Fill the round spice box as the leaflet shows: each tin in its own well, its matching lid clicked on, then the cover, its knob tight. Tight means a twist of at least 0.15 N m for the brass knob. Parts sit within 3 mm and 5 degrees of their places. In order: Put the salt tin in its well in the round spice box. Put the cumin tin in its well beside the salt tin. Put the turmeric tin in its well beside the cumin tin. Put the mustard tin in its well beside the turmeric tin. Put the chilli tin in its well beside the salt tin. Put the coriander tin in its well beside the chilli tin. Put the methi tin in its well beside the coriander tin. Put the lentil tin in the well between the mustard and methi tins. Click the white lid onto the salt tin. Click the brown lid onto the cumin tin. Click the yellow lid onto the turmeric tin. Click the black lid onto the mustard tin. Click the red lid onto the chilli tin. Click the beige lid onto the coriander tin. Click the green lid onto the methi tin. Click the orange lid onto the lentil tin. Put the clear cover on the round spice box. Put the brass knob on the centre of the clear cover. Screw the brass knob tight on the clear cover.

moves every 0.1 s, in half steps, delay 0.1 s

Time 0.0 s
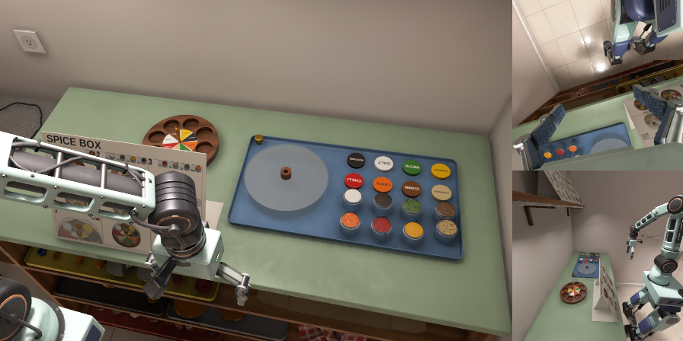C551 R462690335499600500404499527138e390573322

hold
B500499500
B501495501
B502491501
B502486502
B503482502
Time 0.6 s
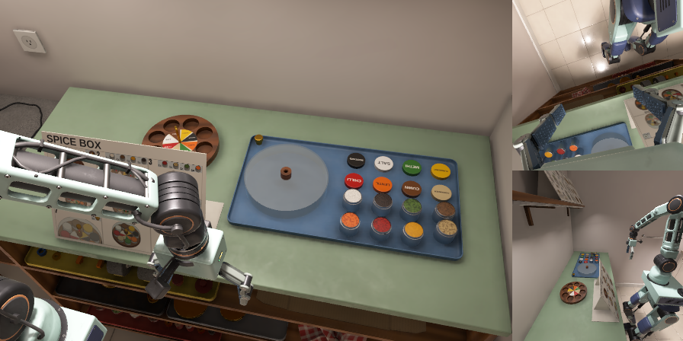C551 R464690335499600500404499527138e392573322

B504478503
B504475503
B504471504
B505468504
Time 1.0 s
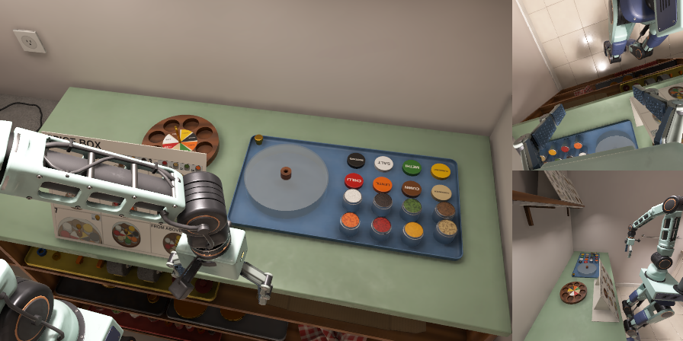C551 R473690334499600500403499526138e401573321

B506466504
B506465504
B506464505
B506463505
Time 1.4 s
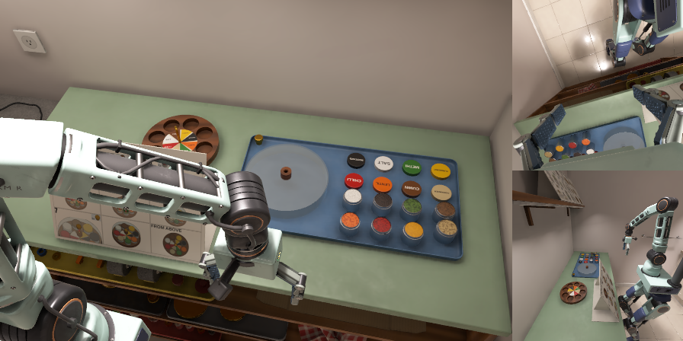C551 R486690334499600500403499525138e416573319

B506463505
B506463504
B506465504
B506467504
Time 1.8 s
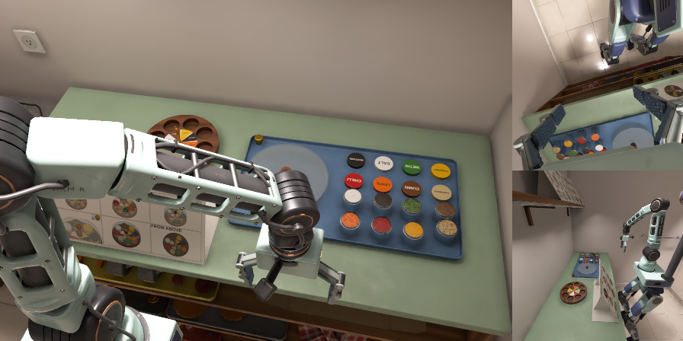C551 R504690334499600500403499523138e432573318

B506469504
B505471504
B504474504
B503478503
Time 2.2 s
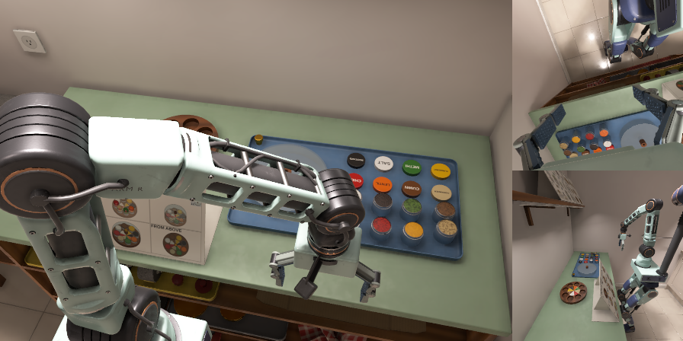C551 R518690334499600500402499522138e446573317

B503482502
B503486501
B502491501
B501495501
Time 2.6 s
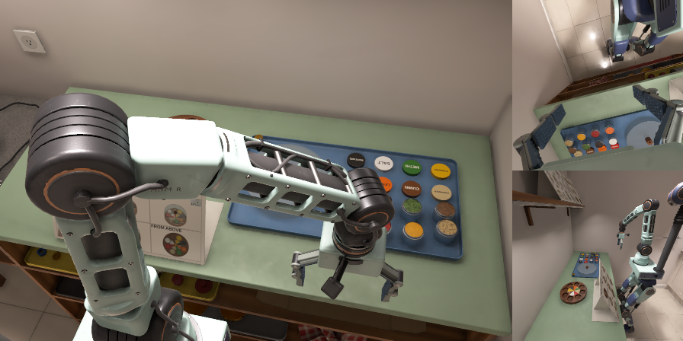C551 R526690334499600500402499521138e454573317

hold
hold
hold
R505504519500504500460
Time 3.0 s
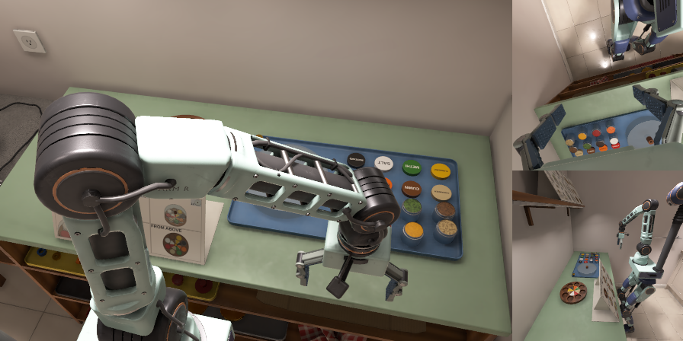C551 R527690334499600500402499521138e455573317

R510512541502508499460
R514520568503510497460
R518524589503514497460
R523528600503518497460
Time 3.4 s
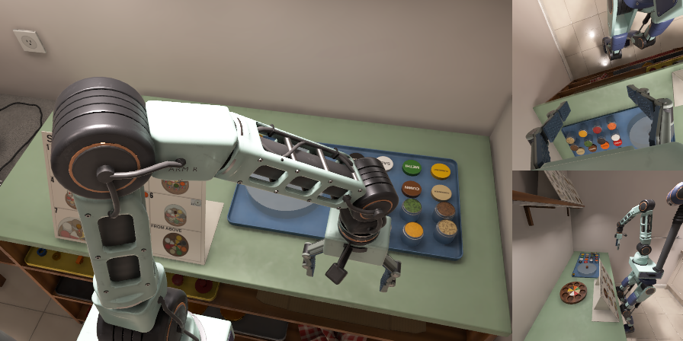C551 R529692342500600501403500526115e457574325

R524532602506518498460
R523534600506518498500
R521532599506516498500
R522534603506516498500e515538575
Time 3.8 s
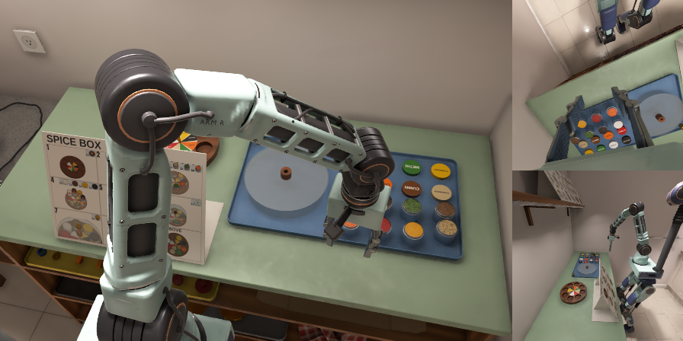C551 R534699364501600503408500539061e462580344

R523536598505518496500
R523540598506518495500
R522540596507518496500
R523542595506518498500
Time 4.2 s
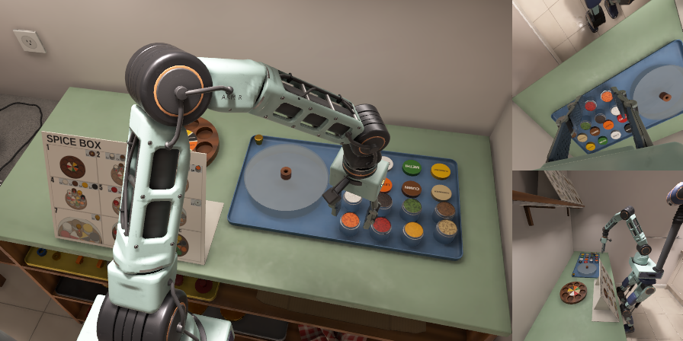C551 R538708386503600505414500551061e466590360

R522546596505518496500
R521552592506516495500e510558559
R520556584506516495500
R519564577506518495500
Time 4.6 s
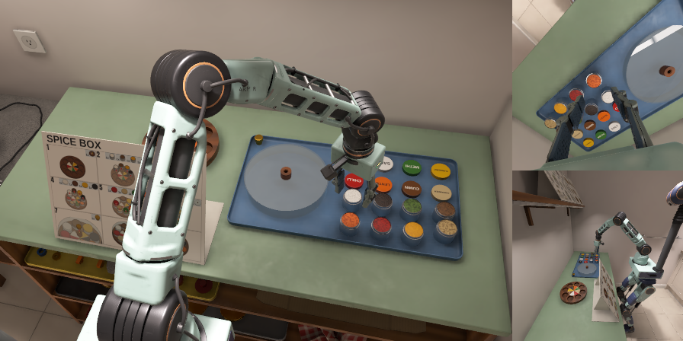C551 R543718407506600508421500562061e469602374

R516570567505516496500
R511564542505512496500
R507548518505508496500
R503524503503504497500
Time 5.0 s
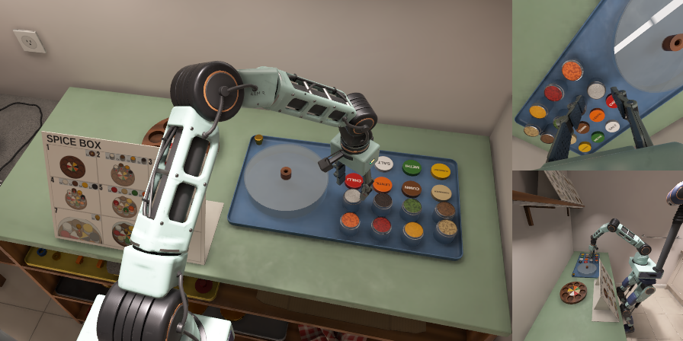C551 R546733420509599509429500570061e473615384

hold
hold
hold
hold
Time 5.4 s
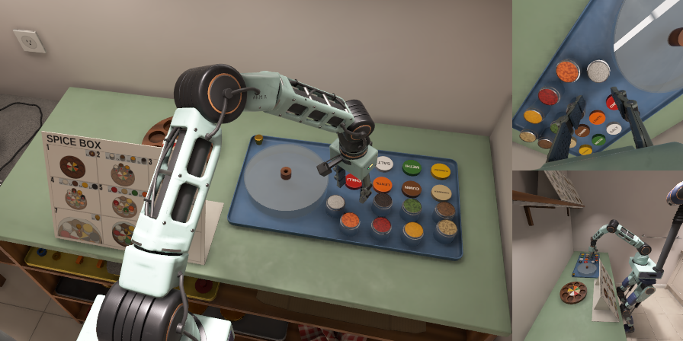C551 R546736421510599510430500572061e473617384

R496496498500516500500
R490494498500530500500
R486494496500536500500
R488496494500536500500
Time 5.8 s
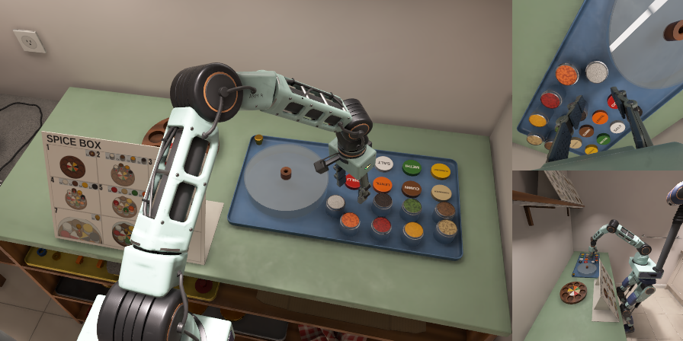C551 R545735420511599509439500579061e471617385

R488496494500536500500
R486498496500536500500e470510514
R485498494500536500500e470512514
R488498494500536500500
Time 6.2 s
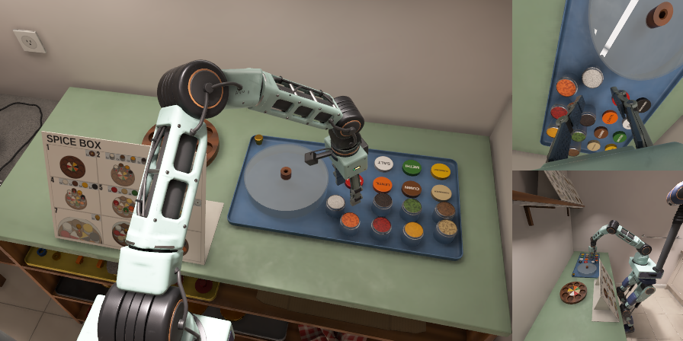C551 R542734419513599505463500593061e465618388

R487498493500536500500
R487500493500536500500
R487500493500536500500
R486498496500536500500
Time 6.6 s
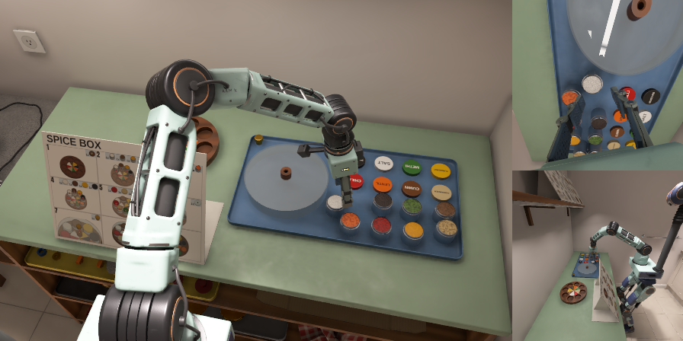C551 R540734418514599502486500599061e459620390

R486500496500536500500
R488502494500534500500
R489506496500528500500
R492508496500520500500
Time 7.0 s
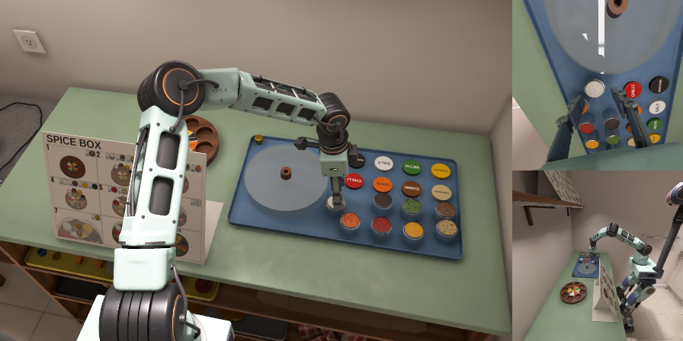C551 R537734417514599498514500599061e455622391

R496508498500512500500
hold
R500500500
hold
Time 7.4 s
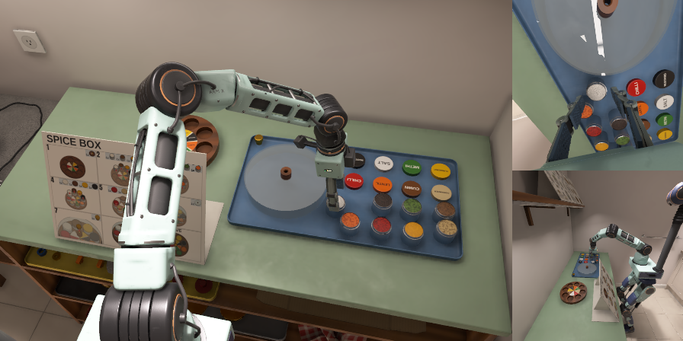C551 R535735416513599496527500596061e454623392

R500502500
R499516498
R500532497e502520509
R500536497
R502532499
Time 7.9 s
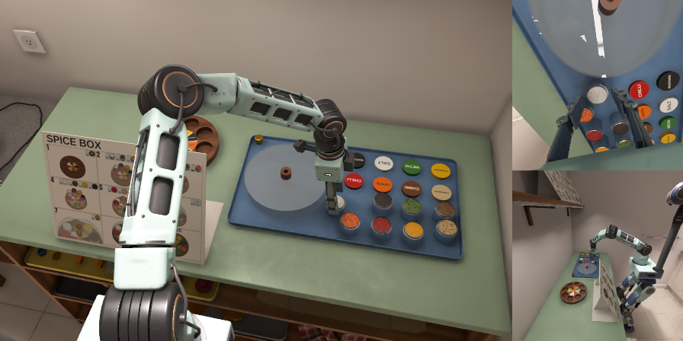C551 R535740416513599496527500596061e454625393

R500518500
R500506500
hold
R500500500500500500460
R500500500500500500460
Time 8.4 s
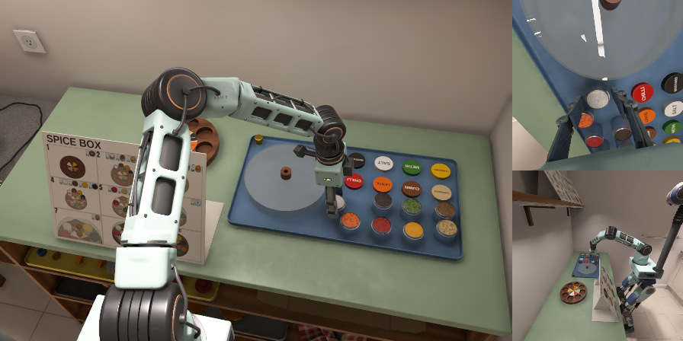C551 R536743416513599496527500596061e455628394

R500500500500500500460
R500500500500500500460
R500500500500500500490
R500500500500500500490
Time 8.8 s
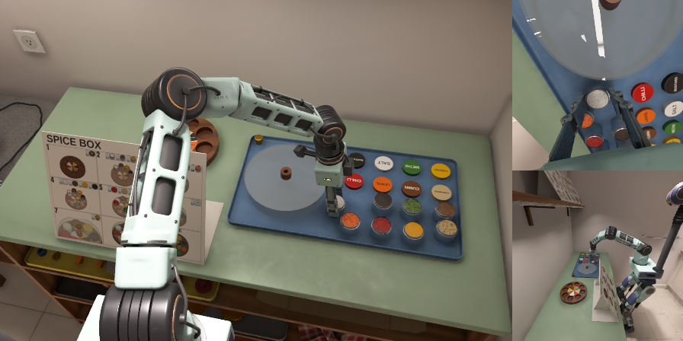C551 R536743416513599496527500596049e455628394

R500500500500500500490
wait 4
R500478500
R500454500
R497424500500494500500
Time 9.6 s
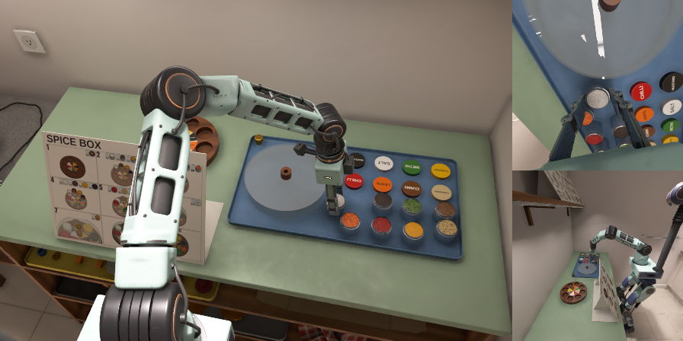C551 R536740416513599496527500596049e455627394

R494404502500488500500
R480394511498482501500e469444471
R465398518498476501500e460450470
R449408529498474501500
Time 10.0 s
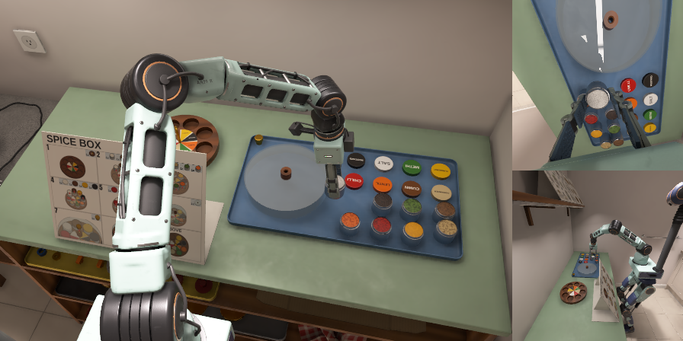C551 R533719417514599498516500599049e450615388

R435418535499474498500
R426430539499474498500
R419442543498474501500
R413450548498474501500
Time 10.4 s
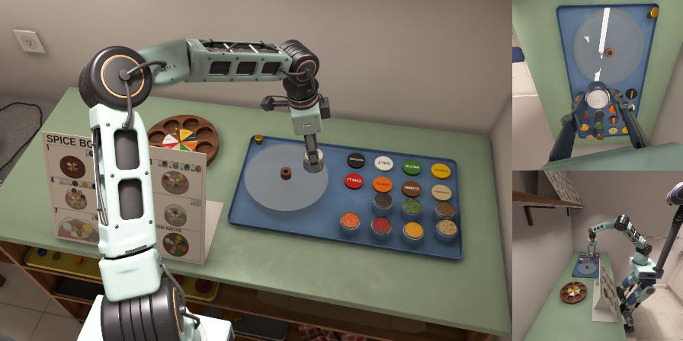C551 R518702425515599501496500600049e439605380

R411458549500476500500e453484477
R407468550501474502500e455490480
R404474550500474503500
R404480550498474501500
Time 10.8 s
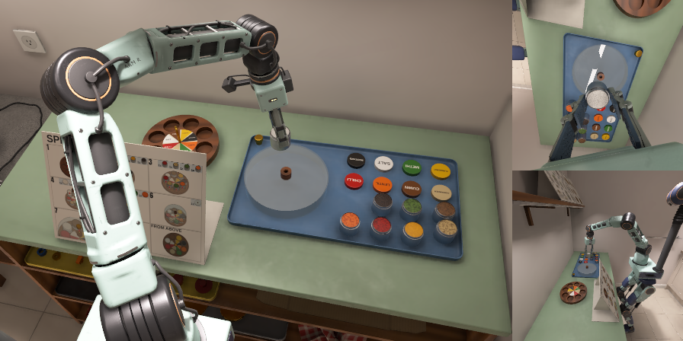C551 R498694436514599504476500597049e429601375

R401486552500474500500
R402492554501474502500
R401494552501474502500
R402500551500474500500e467514501
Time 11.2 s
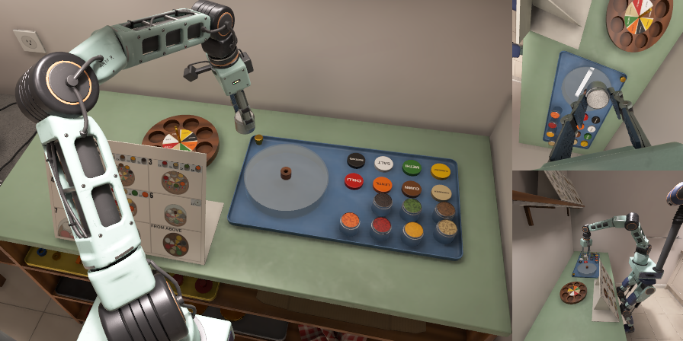C551 R476691447513599506458500591049e421600372

R401504552500474500500e467520507
R402510554500474500500e474522509
R401512552501474502500e478524511
R402518551501474502500e479530515
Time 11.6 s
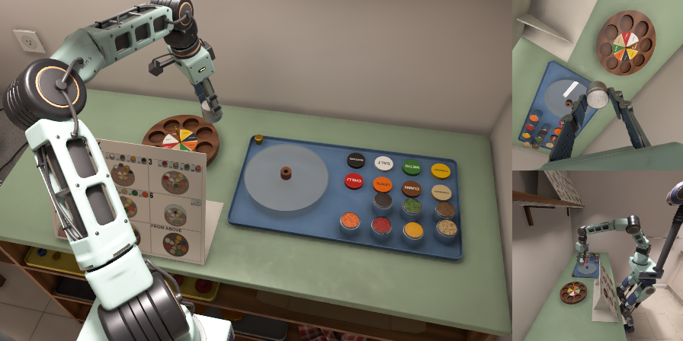C551 R454692459512599508440501580049e415605373

R404522550501474502500e481532518
R404528550501474502500e481538521
R408534549501474502500
R408542549501474502500
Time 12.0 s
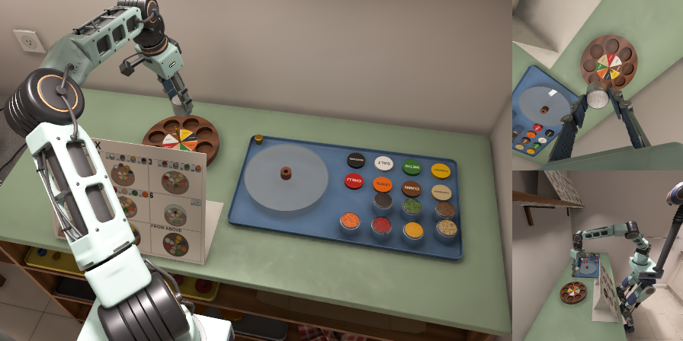C551 R434697469510599510426501567049e410612377

R410548548501474502500
R417558544501474502500
R425568541501474502500
R440580534503474500500
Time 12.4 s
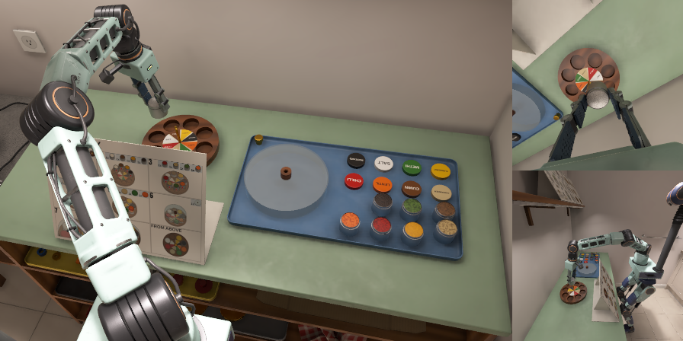C551 R414709479507599511414501551049e408625384

R456586525503476500500
R476574515501482502500
R492554506501488502500
R498526501
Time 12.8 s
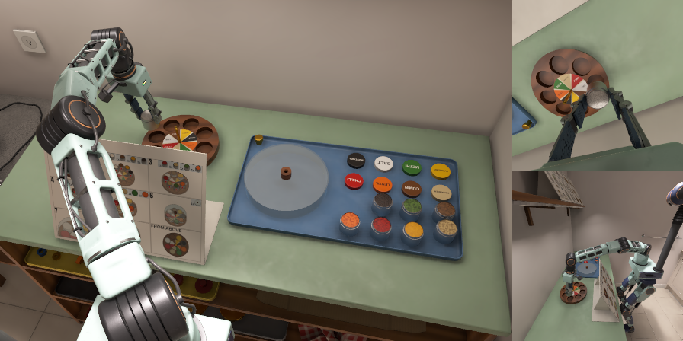C551 R406726484505599512407500537049e407638389

R500508500
hold
hold
R506518498e493510501
R509538495
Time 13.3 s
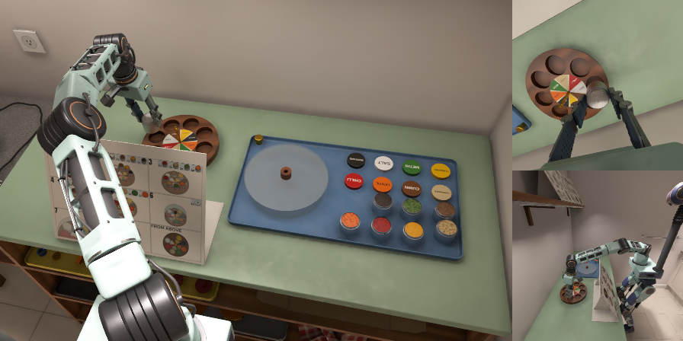C551 R406728484505599513407500536049e407639389

R506550498
R501544502
R500538500
R500530500
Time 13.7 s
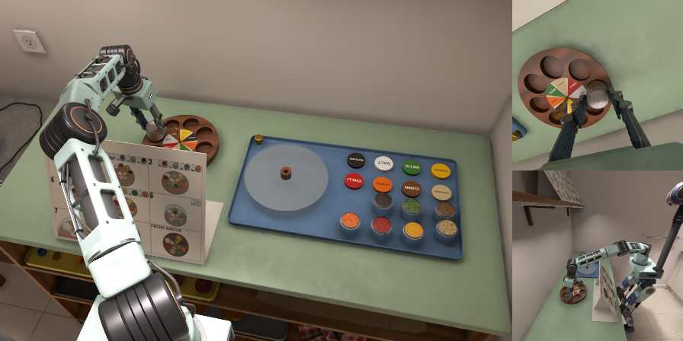C551 R407736484505599513407500536049e406644390

R500518500
hold
R500500500
hold
R500500500500498500511
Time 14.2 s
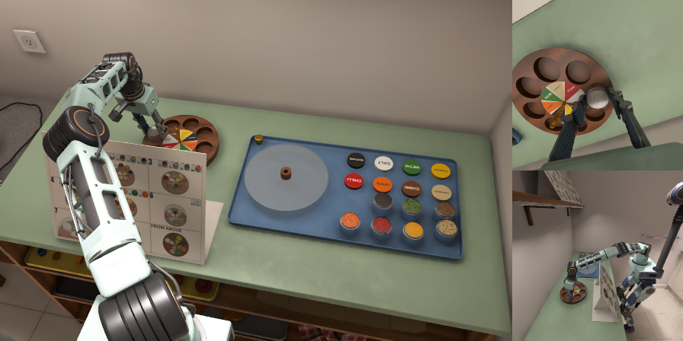C551 R407741484505599513407500536049e406646391

hold
hold
hold
R500496500
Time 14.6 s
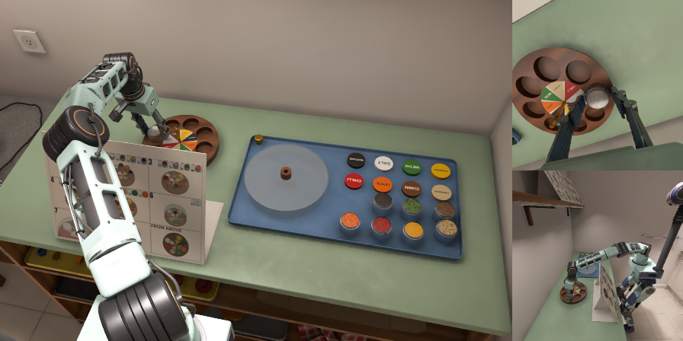C551 R407741484505599513406500535060e407646391

R500480500
R502458499
R509428495500502500500
R524410491
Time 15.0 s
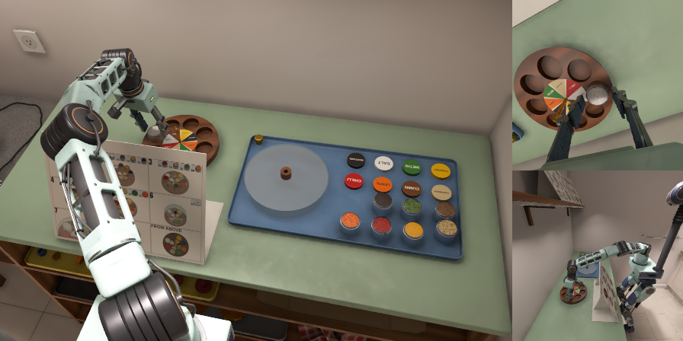C551 R407738484505599513406500535060e406643390

R550416482500504500500
R575432472e507432474
R587448465500504497500e510436474
R595458464500504497500e519438476
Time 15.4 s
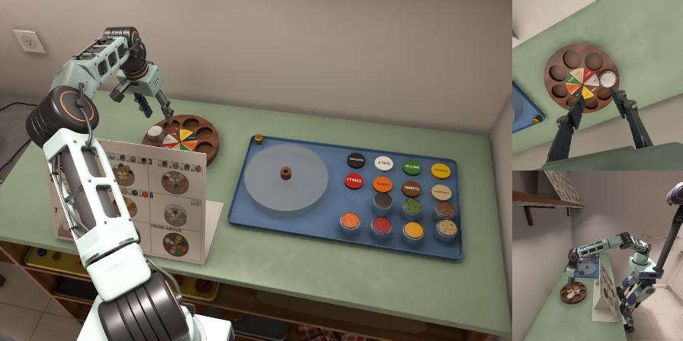C551 R417719480505599514407499537060e408628385

R599468463502504499500e526444481
R603472462e527452483
R599478460499504498500e530460486
R599480460499504498500
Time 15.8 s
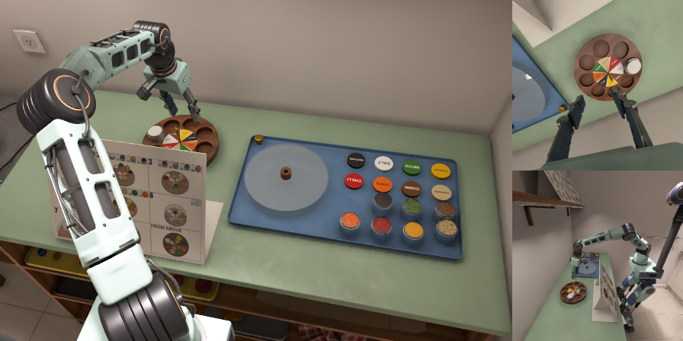C551 R436712472506599515408499539060e413615380

R601484462500504497500
R601486462500504497500
R602488461499504498500
R604490459500504500500e540480496
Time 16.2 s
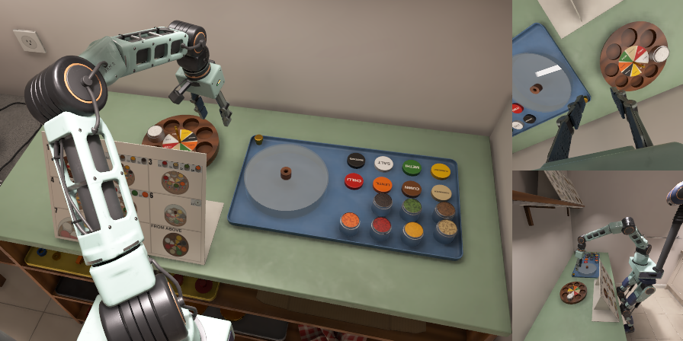C551 R458708464507599516409500542060e422606378

R604494459502504499500
R599494460500504497500
R604496459499504498500
R602498461500504500500
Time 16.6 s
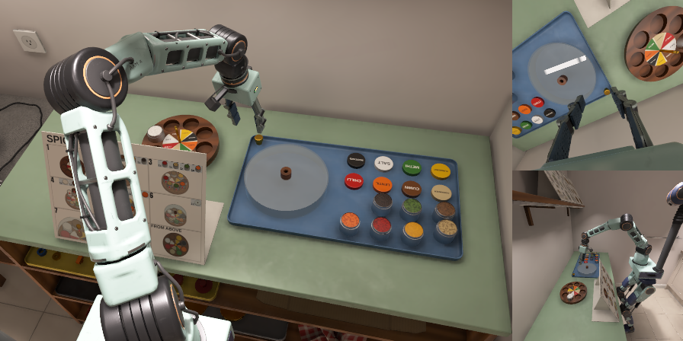C551 R483706454508598516410500544060e431602377

R602500461502504499500e548496502
R601498462502504499500e545500505
R602500461500504497500
R602504461502504499500
